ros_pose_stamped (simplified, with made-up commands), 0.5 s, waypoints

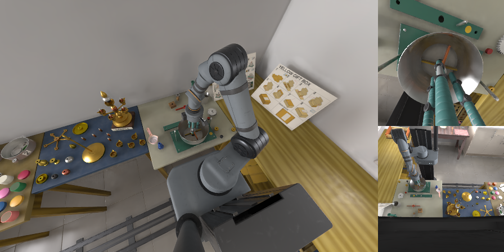R 394 -44 107, 0 0 -100, 87 -49 0, 42. Base. Head -22 58. Camera 4 143 822, 49 -20 -85, -37 -93 0
pose: {position: {x: 0.3939, y: -0.0445, z: 0.1073}, orientation: {x: -0.863, y: -0.505, z: -0.001, w: 0.001}}
gripper: {position: 0.0417}
base: {forward: 0.0000, left: 0.0000, turn_left: 0.000}
head: {pan: -0.383, tilt: 1.011}

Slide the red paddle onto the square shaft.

pose: {position: {x: 0.4144, y: -0.0487, z: 0.1911}, orientation: {x: -0.874, y: -0.486, z: 0.000, w: 0.004}}
gripper: {position: 0.0448}
base: {forward: 0.0000, left: 0.0002, turn_left: 0.000}
head: {pan: -0.381, tilt: 1.008}
